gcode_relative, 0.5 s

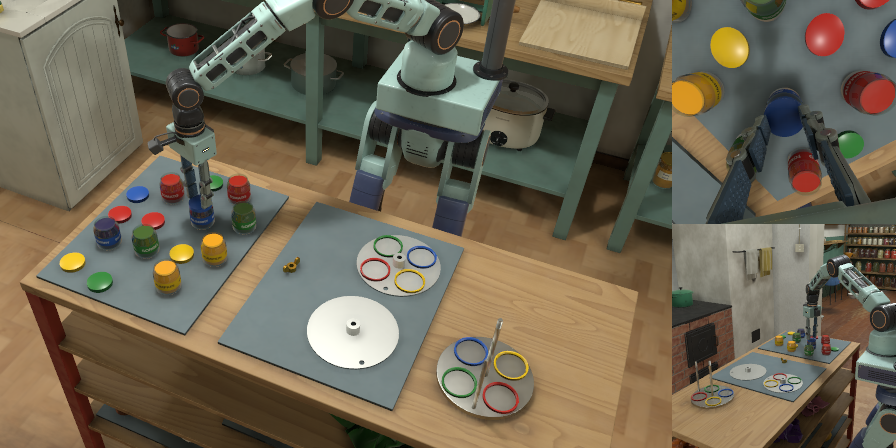R 533 -366 898, 0 0 -100, -34 -94 0, 40. Base. Camera 1588 411 1999, -68 -28 -68, -41 91 3

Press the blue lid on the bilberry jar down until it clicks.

G91 G1 X-0.9 Y0.4 Z-14.2
